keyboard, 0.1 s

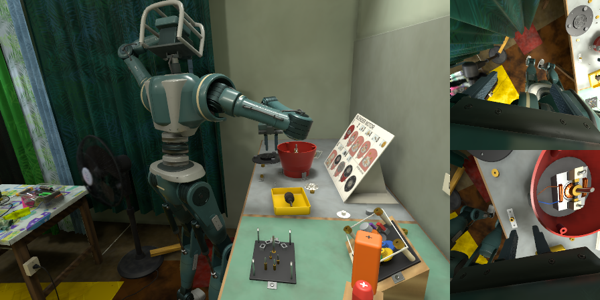R 190 388 1194, 1 100 0, 98 -1 -21, 32. L -224 18 1496, 0 100 0, 69 0 -72, 110. Base. Camera 541, -2 30 95, 100 8 0

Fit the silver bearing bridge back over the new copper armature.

R> a12 f20
